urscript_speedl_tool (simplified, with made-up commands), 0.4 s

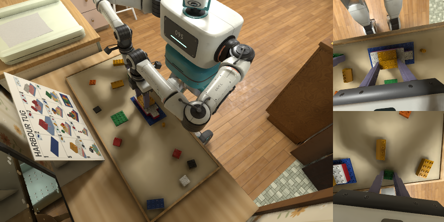R -179 784 736, 0 100 0, -33 0 95, 36. L -96 749 538, 0 100 0, 57 0 -82, 63. Base. Camera 816, 2 84 54, 100 -2 0

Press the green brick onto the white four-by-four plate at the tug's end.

right: speedl(in_tool([0.002, 0.001, 0.000, 0.01, 0.01, 0.00]), a=5)
right: rq_move(255)
left: speedl(in_tool([-0.001, -0.002, 0.013, 0.00, 0.00, 0.00]), a=5)
left: rq_move(150)
set_base([0.000, 0.000, 0.000])
